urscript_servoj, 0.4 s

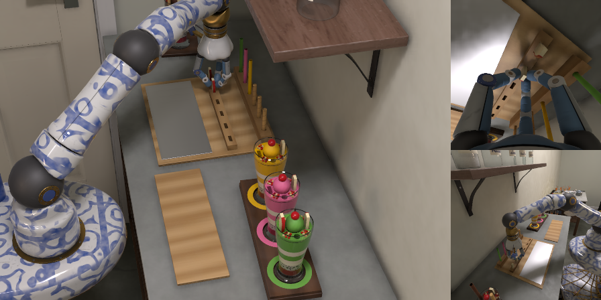R joints -27 50 28 55 -21 79 49, 518 384 895, 0 0 -100, 100 2 0, 10, tips 0 -19 147, 8 5 147, -9 5 147. Torso joints 423. Base. Camera 207 -1151 2053, 16 73 -67, 98 -21 0
servoj([-0.4777, 0.8726, 0.4816, 0.9648, -0.3709, 1.3750, 0.8515])
rq_move(238)
set_thumb([0.000, -0.019, 0.147])
set_index([0.008, 0.005, 0.147])
set_middle([-0.009, 0.005, 0.147])
set_torso([0.423])
set_base([0.000, 0.000, 0.0000])

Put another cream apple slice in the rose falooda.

rq_move(245)
set_thumb([0.000, -0.012, 0.146])
set_base([0.000, 0.000, 0.0001])
